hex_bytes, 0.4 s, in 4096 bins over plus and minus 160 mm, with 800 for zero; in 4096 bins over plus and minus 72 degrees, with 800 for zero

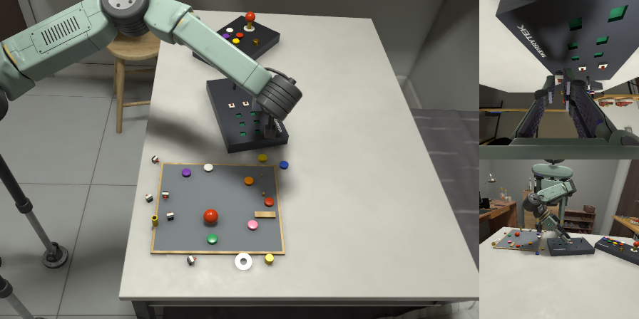R 116 704 797, 1 68 73, -100 0 1, 13. Camera 789, 5 76 65, 100 -7 0

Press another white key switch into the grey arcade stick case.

8677BB9058247AE81FEFB
